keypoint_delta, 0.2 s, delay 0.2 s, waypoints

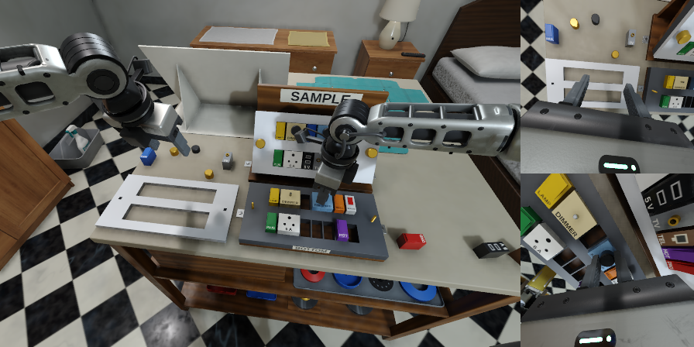R 152 445 332, -1 100 1, 46 -1 89, 25. L -191 326 367, 9 94 33, 97 0 -26, 62. Base. Head -8 48. Camera 506, 0 75 67, 100 0 0

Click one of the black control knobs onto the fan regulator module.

R499520502507499505498500487 L500500502500501499500501499 B500500500
